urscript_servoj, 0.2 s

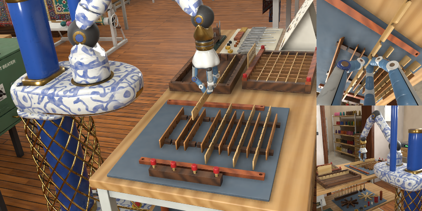R joints -17 31 -13 112 10 38 -3, 489 44 108, 1 -1 -100, 100 1 1, 0, tips 0 -10 146, 6 4 145, -5 4 145. Torso joints 579. Base. Camera 871 -1140 671, -39 81 -44, 92 38 -12
servoj([-0.2904, 0.5387, -0.2247, 1.9500, 0.1754, 0.6631, -0.0485])
rq_move(255)
set_thumb([0.000, -0.010, 0.146])
set_index([0.006, 0.004, 0.145])
set_middle([-0.005, 0.004, 0.145])
set_torso([0.579])
set_base([0.000, 0.000, 0.0000])

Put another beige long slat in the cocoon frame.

servoj([-0.4403, 0.5438, -0.2443, 1.9468, 0.1972, 0.6682, 0.0669])
rq_move(246)
set_thumb([0.000, 0.005, 0.138])
set_index([-0.010, -0.006, 0.133])
set_middle([0.011, -0.007, 0.133])
